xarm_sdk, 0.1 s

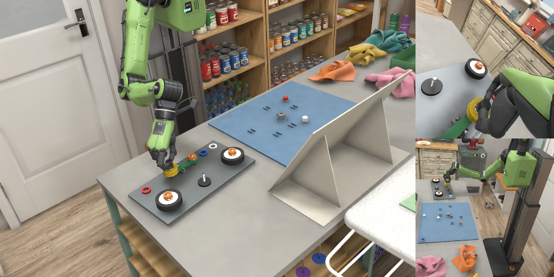R 536 -438 62, 0 0 -100, 51 -86 -1, 8, tips 18 30 107, 19 62 108, 7 45 63, -10 43 55. Base. Camera 1416 -872 760, -70 47 -54, 61 78 -12
arm.set_servo_cartesian([535.9, -438.0, 62.0, -179.7, 0.1, 30.4])
arm.set_gripper_position(72)
arm.move_thumb(18.2, 30.1, 106.9)
arm.move_index(18.7, 61.8, 108.2)
arm.move_middle(6.7, 44.6, 63.1)
arm.move_ring(-9.9, 42.9, 55.3)
base.move(0.0, 0.0, 0.0)

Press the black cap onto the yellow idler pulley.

arm.set_servo_cartesian([535.2, -437.8, 56.9, -179.7, 0.2, 30.8])
arm.set_gripper_position(0)
arm.move_thumb(18.8, 34.3, 104.8)
arm.move_index(19.0, 54.5, 104.9)
arm.move_middle(6.7, 44.1, 63.7)
arm.move_ring(-9.8, 42.9, 55.2)
